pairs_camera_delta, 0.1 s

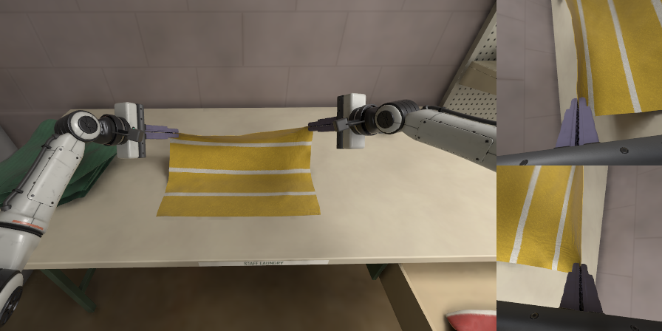R 195 -115 716, -39 -7 92, -2 -100 -9, 2. L -222 -95 707, 44 -8 89, 1 100 9, 2. Base. Head 0 40. Camera 1337, 0 -77 -64

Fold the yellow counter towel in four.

R: position x=+0 y=+2 z=-5 rotation rx=-0.3 ry=+0.0 rz=+0.0 grip=+2 | L: position x=-1 y=+2 z=-3 rotation rx=-0.5 ry=+0.0 rz=+0.0 grip=+2 | base forward=+0 left=+0 turn_left=+0.0 | head pan=+0.0 tilt=-0.1
